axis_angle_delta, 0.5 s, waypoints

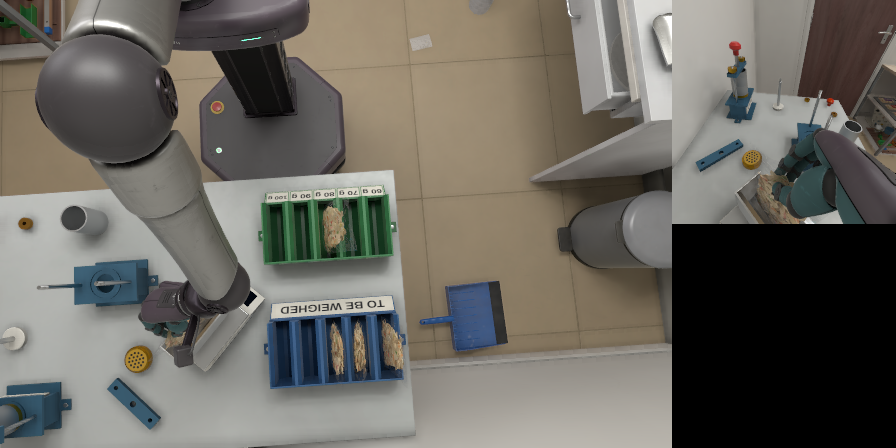R 612 -111 201, 48 -14 -87, -28 -96 0, 1, tips 15 40 123, 21 57 125, 4 56 125, -13 52 121, -28 54 110. Base. Camera 522 196 1037, -10 1 -99, 6 100 0

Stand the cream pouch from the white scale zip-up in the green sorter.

position: -0.8 -0.8 -0.3; rotation: -0.06 0.20 -0.98 1.5; gripper: 7.0; thumb: 0.0 -3.5 0.1; index: 0.1 3.3 0.0; middle: 0.0 3.4 0.1; ring: 0.0 3.5 0.0; little: 0.0 3.6 0.0
base: 0.0 0.0 0.0
